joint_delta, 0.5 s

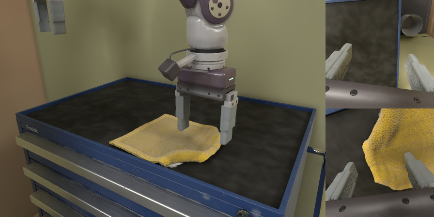R joints 23 61 18 61 0 40 -32, 525 -389 51, 0 -1 -100, -17 99 -1, 84. L joints -24 28 5 109 0 38 24, 413 29 227, 0 0 -100, 0 100 0, 94. Torso joints 926. Camera 167 -679 274, 61 70 -36, 75 -66 -1

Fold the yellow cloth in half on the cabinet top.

R463427545581496448976500
